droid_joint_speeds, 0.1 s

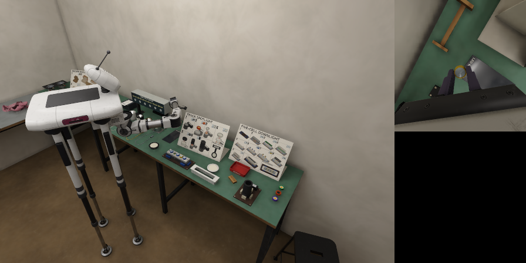R joints 20 94 -93 98 -99 86 -87, 747 246 110, 22 -4 -98, -24 -97 -2, 27. Torso joints 675. Base. Camera 165 -1467 1247, 33 75 -57, 91 -40 0

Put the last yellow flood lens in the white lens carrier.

[0.20, 0.06, 0.00, 0.36, 0.07, 0.27, 1.46, 1.00, 0.000, 0.000, 0.000, 0.00]
